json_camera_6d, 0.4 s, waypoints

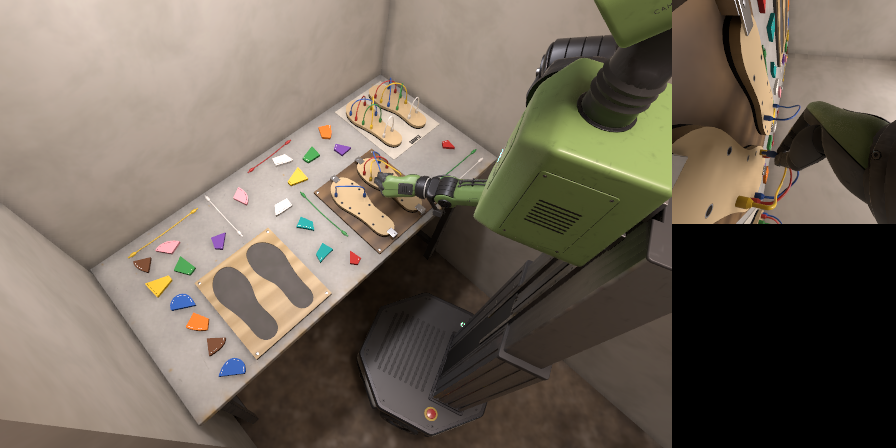R 136 -136 1268, -39 -44 81, -92 22 -32, 0, tips 14 37 125, 17 52 126, 7 44 67, -10 42 60. Base. Camera 1105, 1 -49 -87
{"arm": {"position": [0.136, -0.136, 1.268], "rotation": [0.037, 0.871, 0.489, -0.921, 0.219, -0.321], "gripper": 0.000, "thumb": [0.014, 0.037, 0.125], "index": [0.017, 0.052, 0.126], "middle": [0.007, 0.044, 0.067], "ring": [-0.010, 0.042, 0.060]}, "base": [0.000, 0.000, 0.000]}

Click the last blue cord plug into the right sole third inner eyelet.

{"arm": {"position": [0.136, -0.136, 1.270], "rotation": [0.042, 0.873, 0.486, -0.922, 0.221, -0.317], "gripper": 0.000, "thumb": [0.016, 0.047, 0.122], "index": [0.018, 0.044, 0.123], "middle": [0.007, 0.044, 0.067], "ring": [-0.010, 0.042, 0.060]}, "base": [0.000, 0.000, 0.000]}
